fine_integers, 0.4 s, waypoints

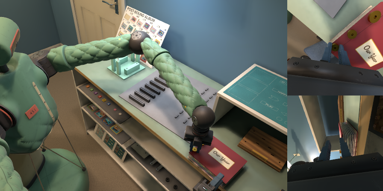R 1029 -173 880, 58 81 1, 9 -5 -99, 26. L 926 -46 876, 0 0 -100, 100 -6 0, 19. Base. Camera 822 -704 1758, -14 73 -67, 98 20 1
102888,-17306,88048,-15387,4118,-5691,2600,92574,-4591,87554,-22830,-21533,54,1944,0,0,0

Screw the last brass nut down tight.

102887,-17304,88056,-15383,4120,-5689,2601,92614,-4576,87485,-29854,-9777,119,39,2,0,1
